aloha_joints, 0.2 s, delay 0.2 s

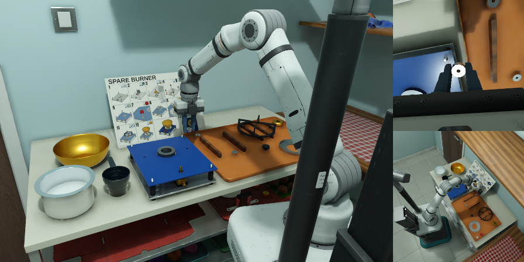R joints -26 35 91 0 55 -164, 584 252 106, 0 -1 -100, 17 -99 1, 23. Torso joints 435. Base. Camera -451 436 585, 89 -18 -42, -19 -98 3
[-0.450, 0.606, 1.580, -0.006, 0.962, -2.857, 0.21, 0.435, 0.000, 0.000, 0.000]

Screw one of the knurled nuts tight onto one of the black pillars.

[-0.496, 0.594, 1.609, -0.007, 0.945, -2.880, 0.14, 0.435, 0.000, 0.000, 0.000]
